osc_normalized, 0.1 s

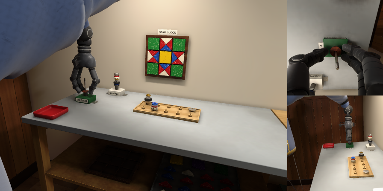R 622 331 62, -2 3 -100, -33 94 3, 35, tips 0 -29 177, 15 28 178, -15 28 179. Camera 105 -457 331, 74 60 -31, 64 -77 3

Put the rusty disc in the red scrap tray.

[0.000, 0.000, 0.000, 0.000, 0.000, 0.000, 0.65, 0.000, 0.038, 0.000, 0.000, -0.033, 0.000, 0.000, -0.037, 0.000]
